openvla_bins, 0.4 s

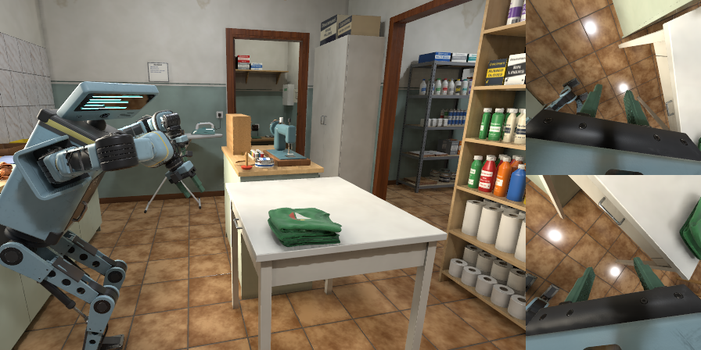R -276 68 1196, 49 81 32, 82 -30 -48, 70. L -433 -84 1578, 17 94 28, 91 -4 -41, 40. Base. Camera 1291, 1 -97 -25

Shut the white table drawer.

done
